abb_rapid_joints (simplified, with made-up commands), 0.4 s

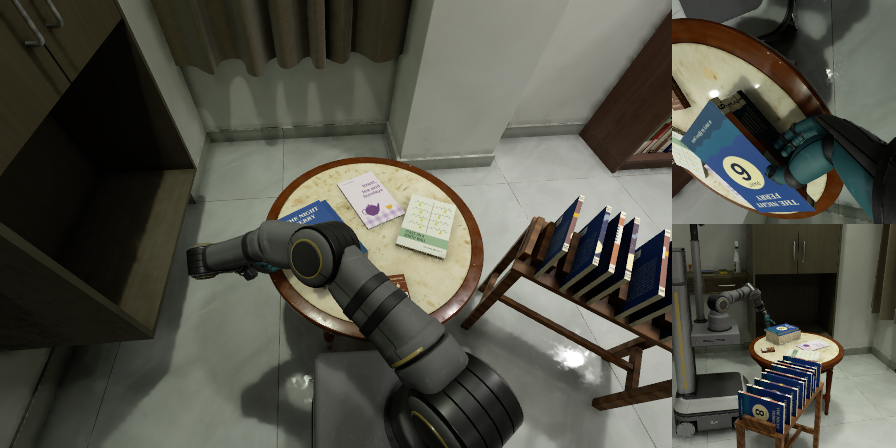R joints -34 76 37 63 -81 91 -37, 447 254 546, 56 -83 -7, -4 6 -100, 22, tips 12 22 104, 20 56 105, 5 56 105. Torso joints 272. Base. Camera 14 156 1236, 60 -3 -80, -5 -100 0
MoveAbsJ [-33.6,76.3,36.6,63.4,-80.6,90.7,-37.4], v10, fine, tool0;
g_MoveTo 22.1;
Set_thumb [12.2,21.6,104.1];
Set_index [19.7,56.3,105.2];
Set_middle [4.9,56.1,105.1];
Set_torso [272.1];
Set_base [0.0,0.0,0.0];

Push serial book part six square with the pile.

MoveAbsJ [-31.9,71.8,36.5,69.3,-82.3,88.1,-39.5], v60, fine, tool0;
g_MoveTo 22.4;
Set_thumb [12.5,21.7,104.0];
Set_index [20.2,56.8,105.2];
Set_middle [4.9,56.3,105.1];
Set_base [-0.1,0.1,0.0];
